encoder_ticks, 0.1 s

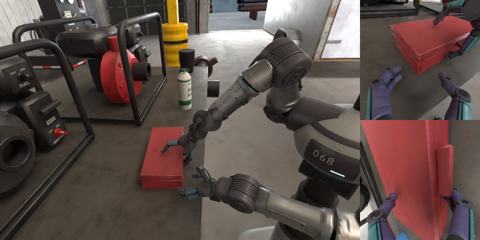R joints 146 -13 -27 119 -97 7 -49, 362 -322 50, 44 -40 -81, -60 54 -59, 70, tips 0 -41 96, 8 40 97, -8 41 97. L joints 84 -9 89 60 98 26 -105, 388 -222 36, 21 -85 -48, -97 -24 0, 56, tips 0 34 96, 8 -33 97, -8 -33 97. Torso joints 289. Camera 596 53 473, -48 -69 -54, -80 60 -5
3709,1905,1737,3407,942,2123,1491,70,0,-41,96,8,40,97,-8,41,97,3000,1945,3058,2734,3160,2349,854,56,0,34,96,8,-33,97,-8,-33,97,289

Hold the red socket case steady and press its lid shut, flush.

3637,1883,1684,3330,918,2159,1563,70,0,-41,96,8,41,97,-8,40,97,3056,2038,3040,2875,3129,2344,954,60,0,36,96,8,-36,96,-8,-35,96,289
